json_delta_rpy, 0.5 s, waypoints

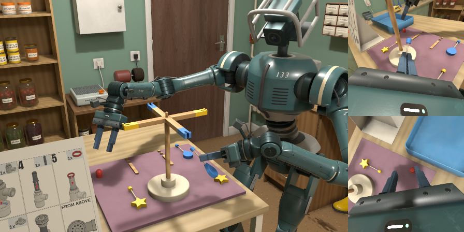R 700 -269 126, 52 21 -83, 35 -94 -2, 46. L 516 34 132, 49 -81 -33, -86 -39 -34, 2. Base. Camera 1216 649 639, -63 -68 -36, -73 69 -1

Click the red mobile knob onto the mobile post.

{"right": {"position": {"x": 5.6, "y": -12.7, "z": -54.6}, "rotation": {"roll": -0.4, "pitch": -1.2, "yaw": -7.5}}, "left": {"position": {"x": 0.2, "y": -3.7, "z": 8.7}, "rotation": {"roll": -4.2, "pitch": -3.8, "yaw": 4.8}, "grip": 0.00}}
